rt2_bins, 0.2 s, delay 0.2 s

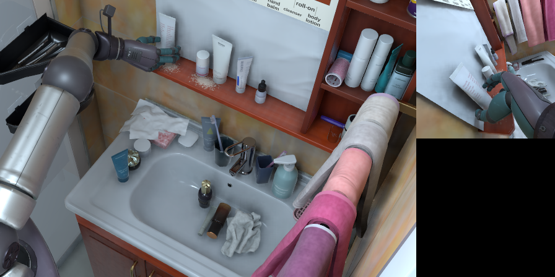R 693 417 471, 87 26 -42, 29 -96 0, 54, tips 15 12 124, 24 81 125, 6 81 125, -10 40 66, -22 39 59. Camera 113 -543 1542, 37 47 -80, 82 -57 4

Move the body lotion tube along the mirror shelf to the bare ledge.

0 128 128 128 128 128 128 141 128 128 128 128 127 128 128 127 128 128 128 128 128 128 128
